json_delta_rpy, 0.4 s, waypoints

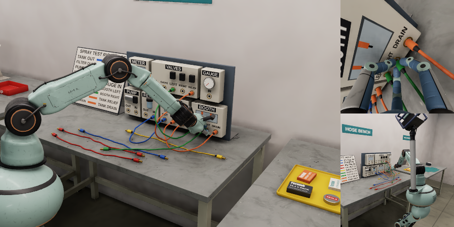R 685 -360 66, 84 -1 -55, -55 2 -84, 12, tips 0 -12 146, 13 7 147, -14 7 147. Base. Camera -787 -1091 748, 79 50 -35, 53 -85 1

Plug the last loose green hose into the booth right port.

{"arm": {"position": {"x": 0.7, "y": 0.0, "z": 0.3}, "rotation": {"roll": 0.0, "pitch": -0.1, "yaw": 0.0}, "grip": 0.12, "thumb": {"thumb_x": 0.0, "thumb_y": -3.0, "thumb_z": 0.0}, "index": {"index_x": 2.2, "index_y": 1.2, "index_z": 0.2}, "middle": {"middle_x": -2.4, "middle_y": 1.2, "middle_z": 0.4}}, "base": {"forward": 0.1, "left": 0.0, "turn_left": 0.0}}
